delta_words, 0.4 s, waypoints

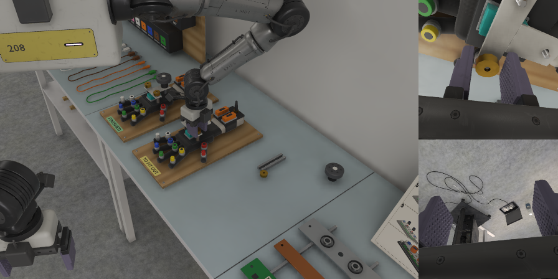R -295 622 386, 0 100 0, 99 0 12, 94. L -43 865 1017, 0 100 0, 68 0 74, 33. Base. Camera 958, 0 67 74, 100 1 0

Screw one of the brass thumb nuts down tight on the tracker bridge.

L right 0 tipaway 0 close 33 B500500500
